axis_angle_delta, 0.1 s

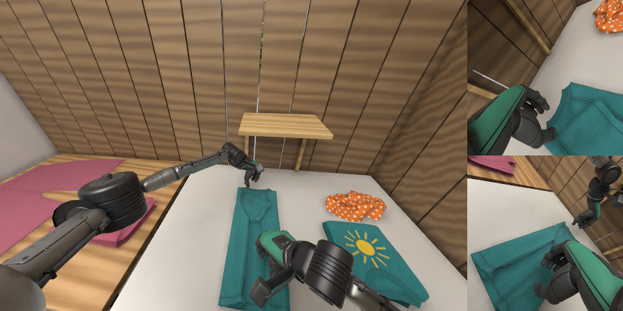R 340 -39 882, -1 1 -100, 88 48 0, 34, tips 15 22 124, 21 72 125, 4 71 125, -13 72 122, -28 73 109. L 657 20 875, 0 1 -100, -83 55 0, 34, tips 15 -22 124, 21 -71 126, 4 -72 125, -12 -72 122, -28 -73 110. Base. Camera 135 14 1344, 83 13 -54, 15 -99 -1

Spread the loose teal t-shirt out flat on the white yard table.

right position: 2.6 -2.3 0.5; rotation: -0.83 -0.39 -0.39 0.1; gripper: 3.4; thumb: 0.0 0.0 0.0; index: 0.0 0.0 0.0; middle: 0.0 0.1 0.0; ring: 0.0 0.0 0.0; little: 0.0 0.0 0.0
left position: -0.8 2.3 0.8; rotation: -0.03 0.17 0.98 3.0; gripper: 3.4; thumb: 0.0 0.0 0.0; index: 0.0 -0.1 0.0; middle: 0.0 0.0 0.0; ring: 0.0 0.0 0.0; little: 0.0 0.0 0.0
base: 0.0 0.0 0.0
